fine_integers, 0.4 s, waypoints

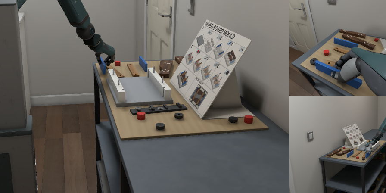R 528 -440 922, 56 12 -82, 5 -99 -11, 5, tips 16 35 124, 21 55 125, 5 55 125. Base. Camera -1282 -190 1405, 91 -23 -34, -24 -97 2
52770,-44007,92247,-28845,-147,-8949,541,1564,3494,12377,2091,5547,12522,465,5525,12546,0,0,0

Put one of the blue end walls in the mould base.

41012,-51559,99264,-29260,3053,-9315,0,1638,4712,11983,2094,4835,12250,480,5039,12333,2,0,5
